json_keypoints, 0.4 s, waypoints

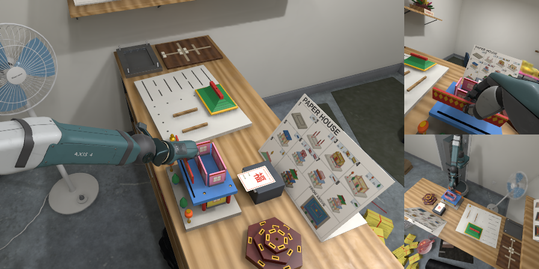R 334 -565 210, 41 -8 -91, -7 -100 6, 3, tips 15 38 125, 24 54 126, 7 56 125. Base. Camera -254 -428 928, 66 -22 -72, -31 -95 1
{"arm": {"points": [284.7, -555.5, 319.4, 334.5, -554.1, 209.6, 332.9, -576.6, 210.9], "thumb": [14.6, 37.7, 124.5], "index": [24.2, 54.4, 126.0], "middle": [6.7, 56.1, 125.3]}, "base": [0.0, 0.0, 0.000]}

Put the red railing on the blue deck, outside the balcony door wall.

{"arm": {"points": [285.5, -555.2, 319.1, 335.0, -555.6, 209.3, 333.6, -575.5, 210.6], "thumb": [15.8, 40.2, 123.9], "index": [23.9, 53.0, 125.6], "middle": [6.6, 55.3, 124.9]}, "base": [-5.5, 0.0, -0.001]}
